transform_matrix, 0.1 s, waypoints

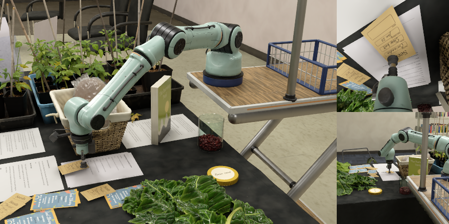R 900 261 14, 0 0 -100, -14 -99 0, 0. Camera 997 1488 705, -28 -88 -38, -95 30 1
matrix: 0.989 -0.145 0.005 0.900 -0.145 -0.989 -0.002 0.261 0.005 0.002 -1.000 0.014; gripper: 0.000

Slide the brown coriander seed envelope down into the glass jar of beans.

matrix: 0.989 -0.145 0.018 0.878 -0.145 -0.989 -0.002 0.267 0.018 -0.001 -1.000 0.048
